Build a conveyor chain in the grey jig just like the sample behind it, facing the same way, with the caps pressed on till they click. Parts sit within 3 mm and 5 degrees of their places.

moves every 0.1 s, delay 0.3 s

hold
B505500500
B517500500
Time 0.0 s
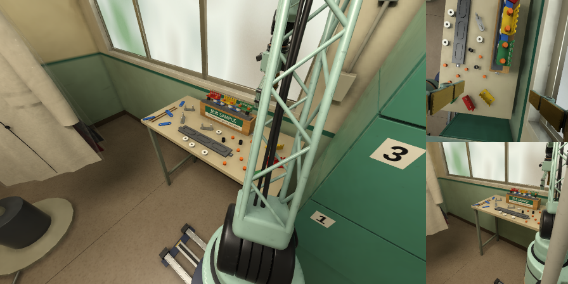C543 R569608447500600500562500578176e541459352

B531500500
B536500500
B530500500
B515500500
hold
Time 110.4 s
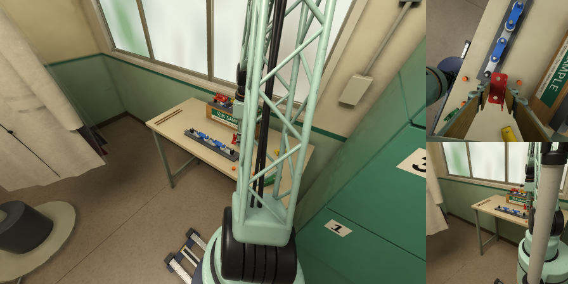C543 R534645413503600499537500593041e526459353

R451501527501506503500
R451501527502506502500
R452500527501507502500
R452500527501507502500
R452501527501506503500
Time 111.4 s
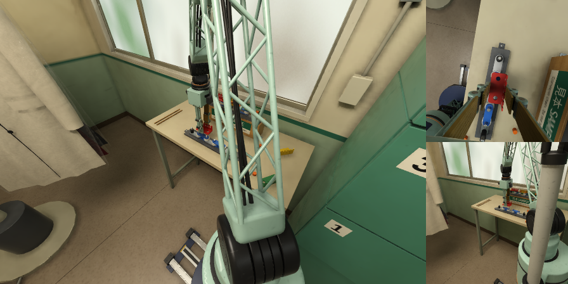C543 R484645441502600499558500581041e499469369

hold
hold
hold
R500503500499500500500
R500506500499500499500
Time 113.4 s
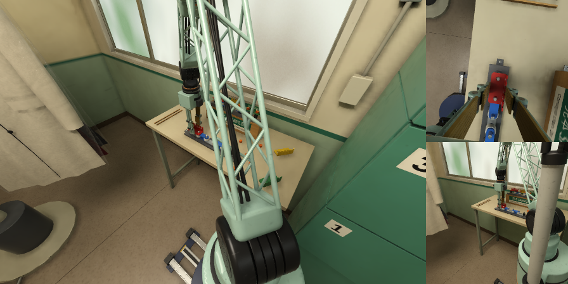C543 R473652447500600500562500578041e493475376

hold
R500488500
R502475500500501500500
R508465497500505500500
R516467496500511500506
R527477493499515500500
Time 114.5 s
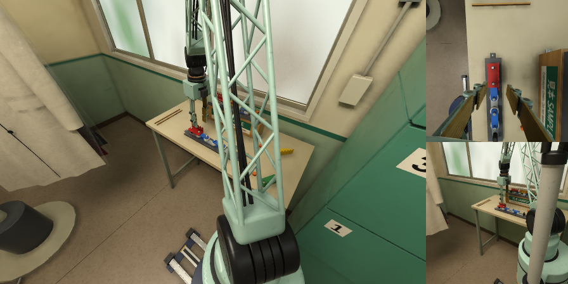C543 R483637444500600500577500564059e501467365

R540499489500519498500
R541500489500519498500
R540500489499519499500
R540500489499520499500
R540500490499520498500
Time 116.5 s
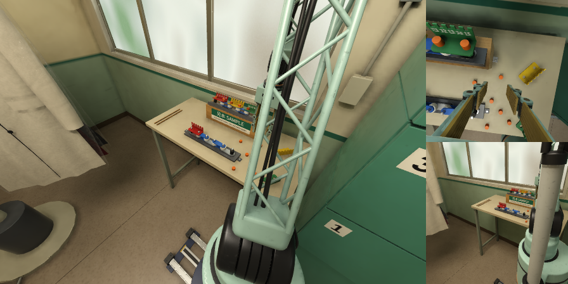C543 R566637420498600500575501434059e544459351

R539507490499519498500
R539510491499519498500
R534517491499519498500
R528523493500518498500
R517523495500514498500
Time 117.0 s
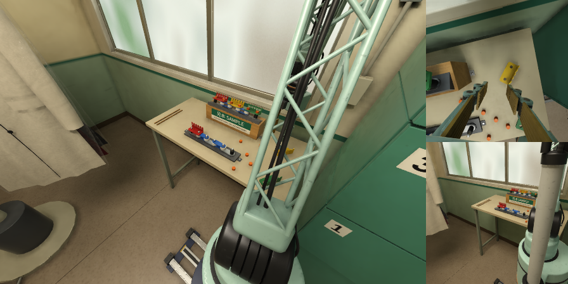C543 R587638414498600500547501412059e555461349

R508519498500510498500
R501511500
hold
hold
hold
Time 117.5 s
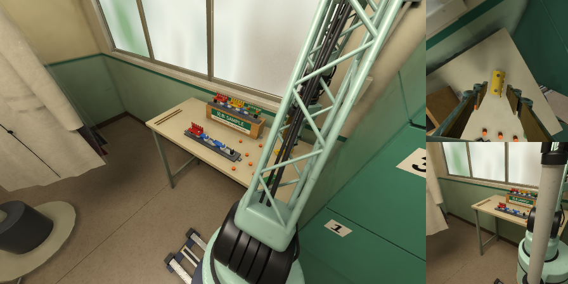C543 R599648411499600500520501402059e565466354

R501509500
R501519499
R501527500
R500527500
R500523500
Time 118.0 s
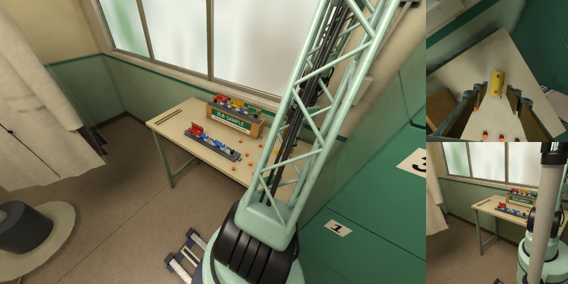C543 R599650411500600500519500402059e565467355

R500516500
R499507499
R500502500
R500500500
R500501501500500500472
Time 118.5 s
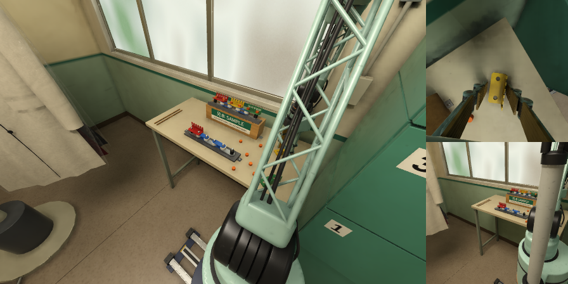C543 R599662411500600500519500402059e570473363

R500500500
hold
hold
hold
hold
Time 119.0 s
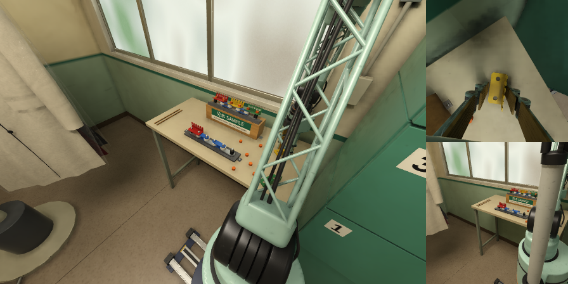C543 R599663411500600500520500402044e570474364

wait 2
R500491500500497500500
R498480500500493500500
R494471501500488500500
R489471502500483500500
R483474503499481500500
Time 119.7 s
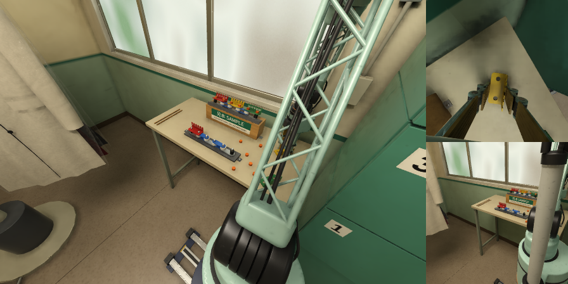C543 R599662410500600500521500402041e570473363

R478478503499481501500
R479486503499485501500
R484492503500490501500
R491498502500495501500
hold
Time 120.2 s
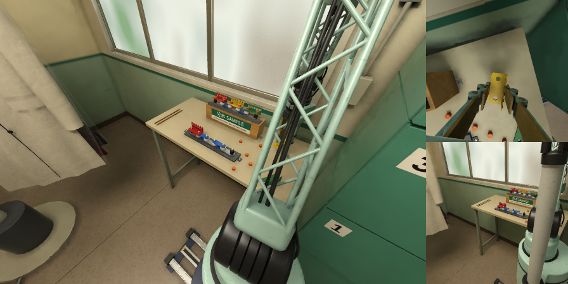C543 R592648412501600500548500412041e560465354

hold
R500500500500500501500
hold
R500500500
R499499500500499500500
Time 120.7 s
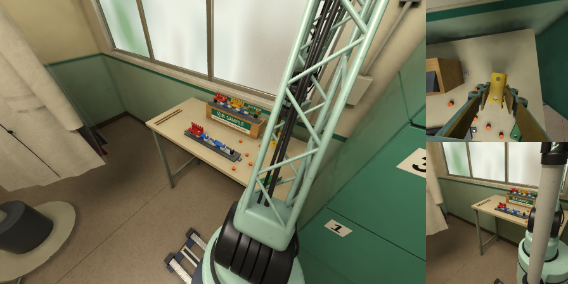C543 R588646413500600500556500417041e557464354

R493498501500495500500
R484497502500491500500
R475498504500486499500
R469498505500482500500
R466499506500481501500
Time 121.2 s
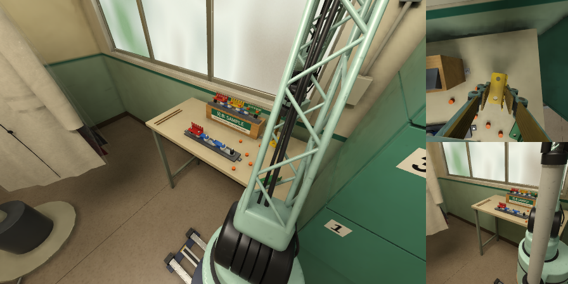C543 R586645413500600500560500420041e557463353

R466499505500481501500
R466500505500481502500
R466500505500480502500
R466500506500480502500
R466500506500481501500
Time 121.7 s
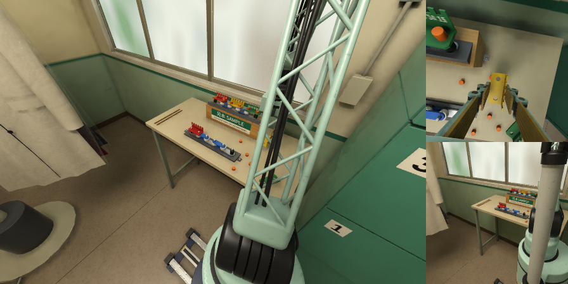C543 R570645416501600500583499444041e548462354

R466500506500481501500
R466500505500481502500
R466500505500480502500
R466500505500480502500
R465500506500481502500
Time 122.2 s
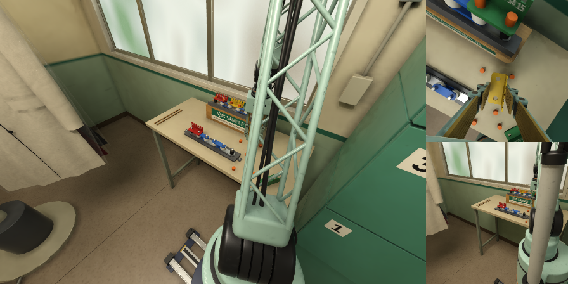C543 R552645419502600499597498476041e538461356

R466500506500481502500
R466500505500480502500
R466500505501480502500
R465500505501481502500
R466500506500481501500
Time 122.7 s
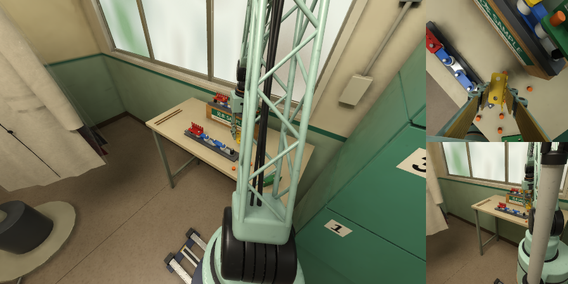C543 R534645422501600499599499512041e528461358

R466501506500480501500
R466501506500480502500
R466500505500481502500
R466500505500481502500
R466502505500481501500
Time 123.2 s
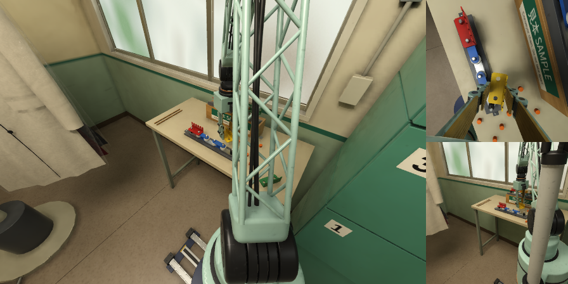C543 R516645425502600500588499547041e518462359

R468503506500482501500
R475504505500485502500
R483504503500490502500
R492503501501495502500
R498501500
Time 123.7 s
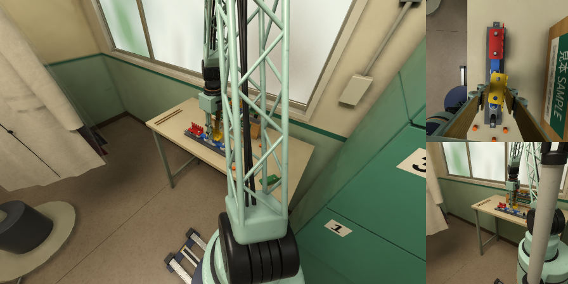C543 R499646428502600500568499573041e509464362

hold
hold
R500503500499500500500
R500506501
R500508501
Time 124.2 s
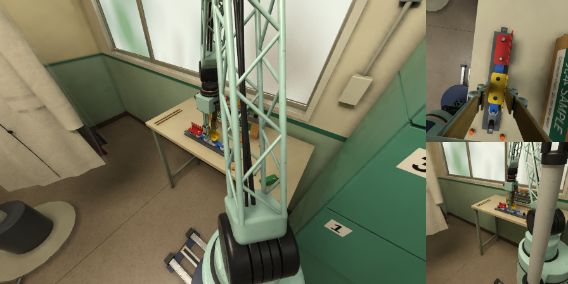C543 R496647428500600501563500578041e507464363

R500508500500500499500
R500509499
R500510500
R500507500
hold
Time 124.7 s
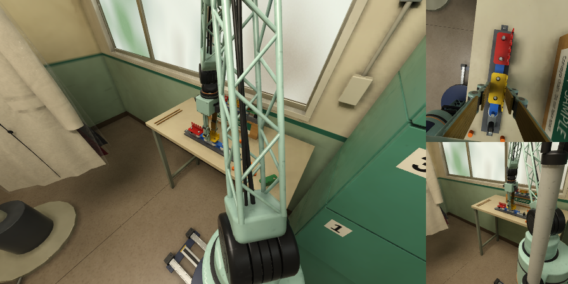C543 R496650429500600499563500578041e506466366

hold
hold
R500500500500500500514
R500500500500500500511
hold
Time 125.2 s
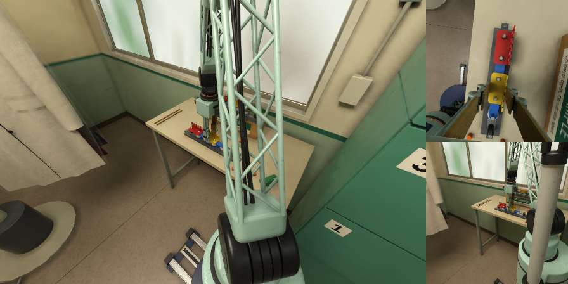C543 R496652428500600500563500578041e506467367

hold
hold
hold
hold
R500500500500500500507
hold
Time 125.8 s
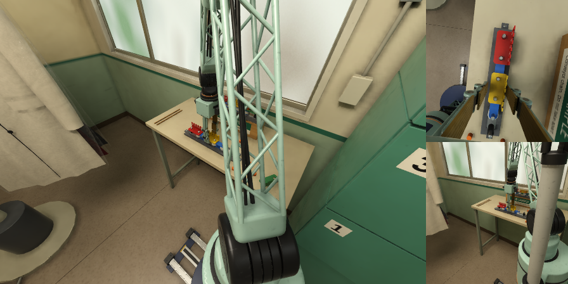C543 R496652428500600500563500578056e506467367

hold
R500488500
R500475500
R501469498500505500500
R503474497500510500506
R506482494499515500500
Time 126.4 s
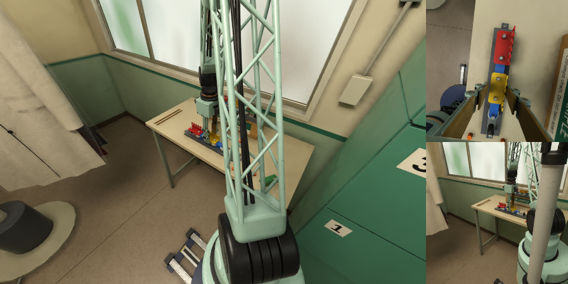C543 R496651428500600500563500578053e506467366

R509488491499518500500
R510494490499520500500
R511496489500520500500
R511496488500519500500
R511497488499519500500
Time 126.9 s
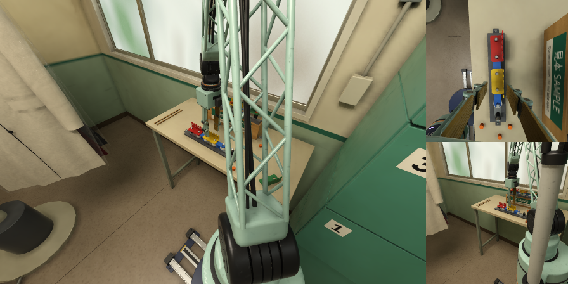C543 R498639426500600500577500564059e509460356

R511499488499519500500
R511499489499519499500
R511499488500519499500
R511499488500518499500
R512500488499518500500
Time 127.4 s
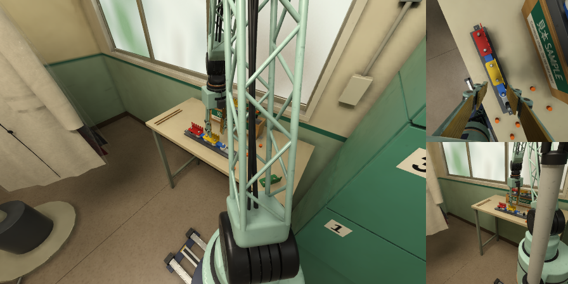C543 R504637420499600500594501533059e512457350

R512500489499519500500
R512500488499519500500
R511499488500519499500
R511500488500519499500
R511501488499519499500
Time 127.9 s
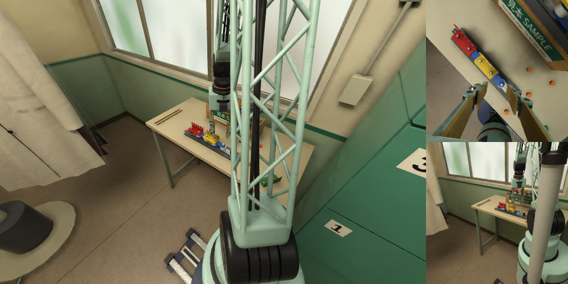C543 R510637414499600500600501499059e515455346

R511501489499519500500
R511501489499519500500
R511501487500519499500
R511501488500519499500
R511501488500518499500
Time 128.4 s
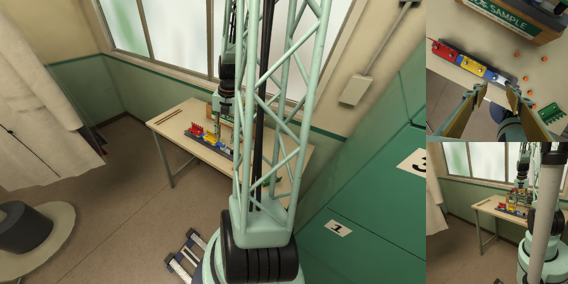C543 R516637408499600500593501464059e518454343

R512502488499519500500
R511503489499519500500
R511504489499519499500
R511505489500519499500
R511506489500519499500
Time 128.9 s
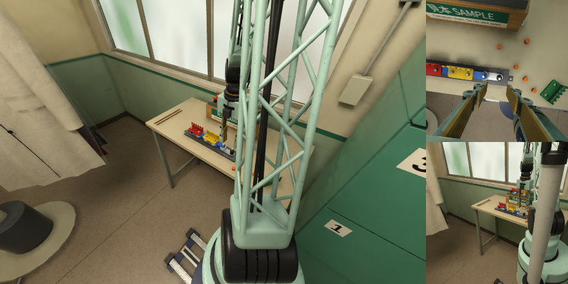C543 R522638401499600500576501434059e521452339

R509508490500518499500
R507510492499517499500
R505509495499514500500
R503507498500510500500
hold
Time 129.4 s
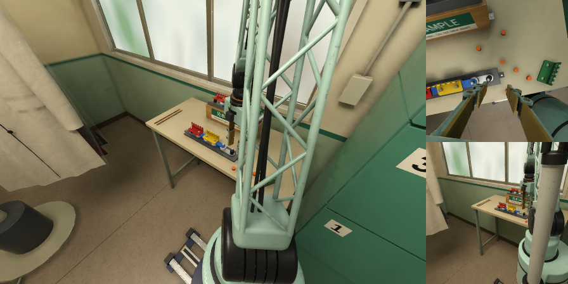C543 R527641396499600500549501413059e524452339

R500501499500501499500
hold
hold
B499500500
B493500500
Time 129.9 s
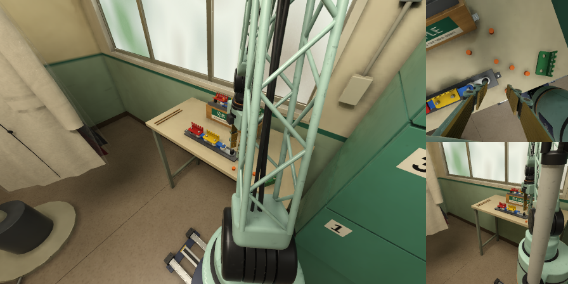C543 R528644394500600500534500406059e525453342

B481500500
R500500500 B467500500
B454500500
B445500501
B441500501
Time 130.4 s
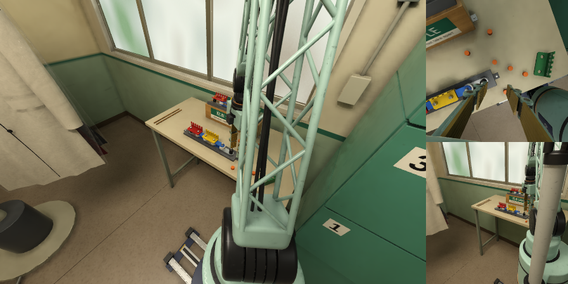C543 R529644394500600500535500406059e525453341

B441500500
B443500500
B449500500
B458500501
B471500500
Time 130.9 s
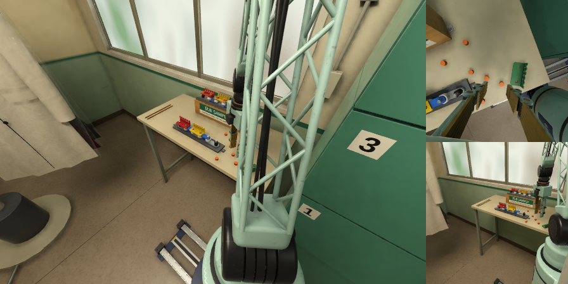C543 R528644394500600500535500406059e524453342

B485500500
hold
hold
R500500500
hold
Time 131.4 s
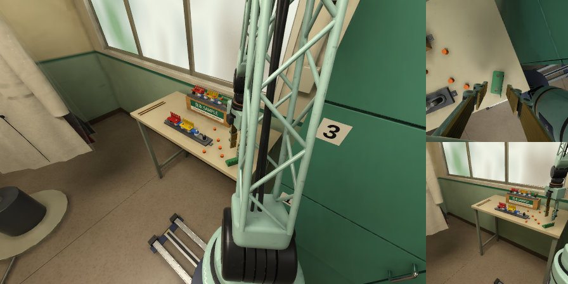C543 R528644394499600501535501406059e524453342

hold
R500502500
R500512500
R500524499
R500535500
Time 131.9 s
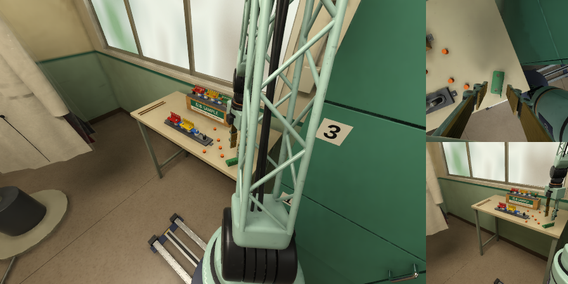C543 R528644394500600500535500406059e524453342

R500539500
R500532500
R500521499
R500509499
hold
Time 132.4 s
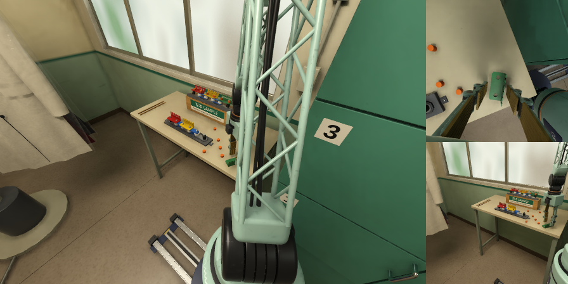C543 R528659394500600499535499406059e525461357

hold
R500501501500500500472
hold
hold
hold
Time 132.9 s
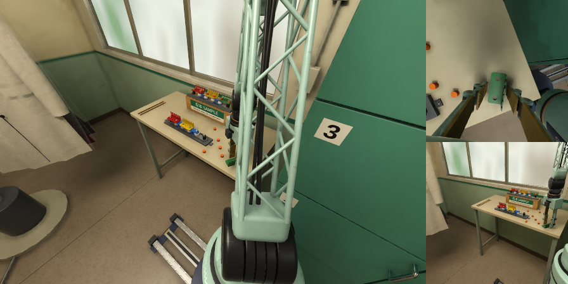C543 R528663394500600500535500406059e526464363

hold
hold
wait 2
R500492500500497500500
R500484500500493500500
R498477501500487500500
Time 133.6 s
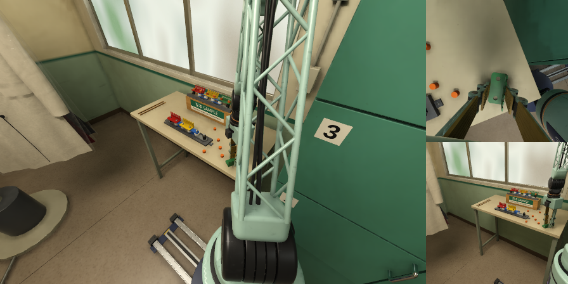C543 R528663394500600500535500406041e526464363

R496477504500483500500
R493478506499481500500
R491480509499480500500
R488483512499480500500
R487486514500481500500
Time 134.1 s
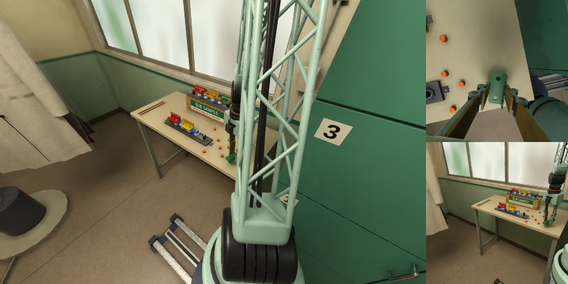C543 R527653395500600500553500415041e525459354

R488492512500485501500
R491496509500490501500
R495498504501495501500
R498499501501498501500
R500500500
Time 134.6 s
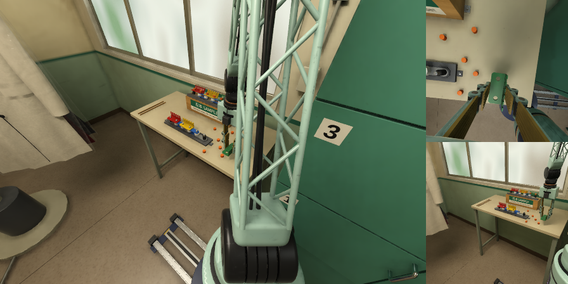C543 R521646401501600499577499436041e521456348

hold
hold
hold
hold
hold
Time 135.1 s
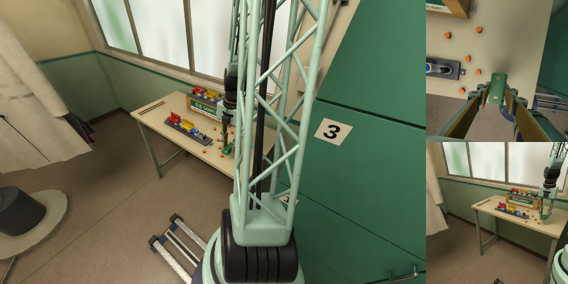C543 R521646402500600500579500439041e520456348

R499500501
hold
R500500500
hold
R498499502500498500500
R494498506500493500500
R490497510500488500500
R486498514500484500500
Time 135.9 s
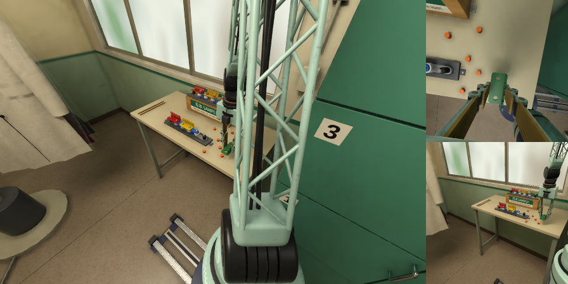C543 R520646402500600500579500439041e520456348

R483499516500482500500
R482499517500481500500
R482499517500481501500
R482500517501481501500
R483501517501481501500
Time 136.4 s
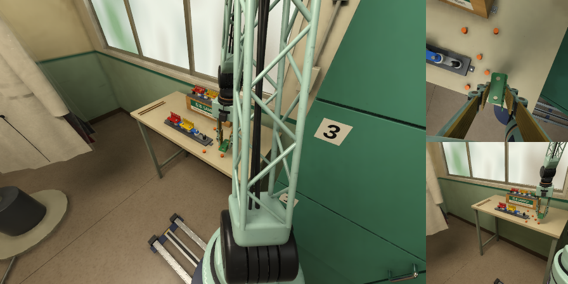C543 R515645407501600500591499458041e517457350

R483500517501481501500
R483500517501481501500
R482500517501481501500
R482500517500481501500
R482500517500481501500
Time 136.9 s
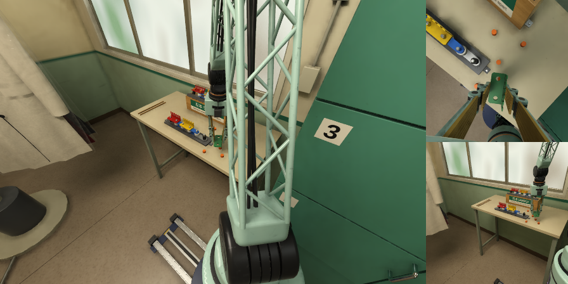C543 R506645416501600500600499492041e512460355

R482500517500481501500
R483500517501480501500
R483500517501480501500
R483501516501481501500
R482501517501481501500
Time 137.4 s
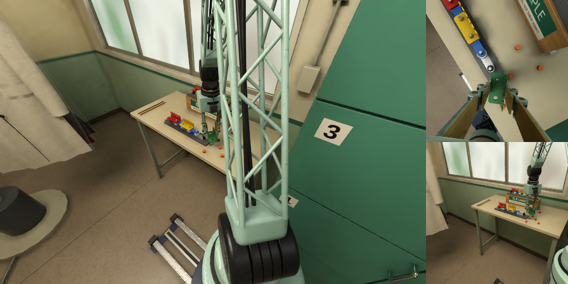C543 R497645425501600499596499527041e507463360

R483501517501481501500
R482501517501481501500
R483502516501482501500
R486503514501484501500
R490504510501488500500
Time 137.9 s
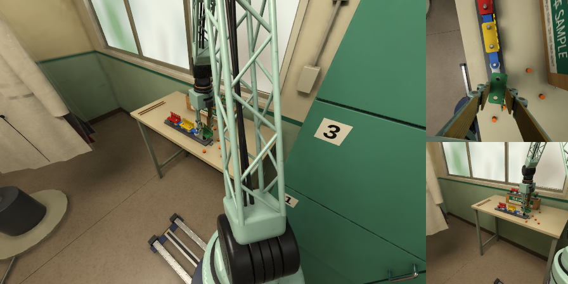C543 R488645435500600500581500559041e502466365

R494503506501493500500
R497502502
R500500500500499501500
R500500500
hold
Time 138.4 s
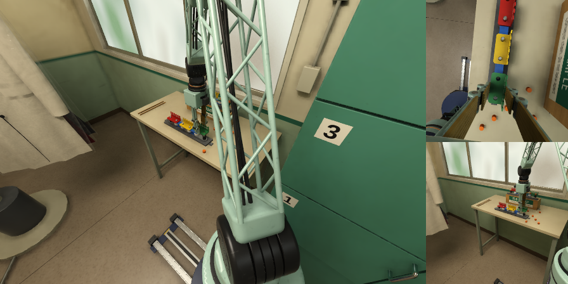C543 R481647441501600500563500577041e498470369

hold
R500503500
R500505500
R500508500
R500508499
